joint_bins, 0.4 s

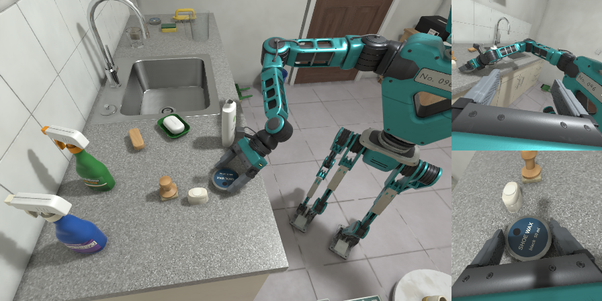R joints 86 59 -102 97 -145 63 87, 593 -392 31, 67 -36 -65, -49 -87 -2, 82. L joints 46 29 -16 110 -56 79 -30, 369 62 287, -24 -97 -7, -97 23 11, 94. Torso joints 197. Camera 911 -161 587, -54 -39 -75, -60 80 1

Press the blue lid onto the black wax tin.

127 128 128 128 128 127 128 196 128 128 128 128 128 128 128 255 128
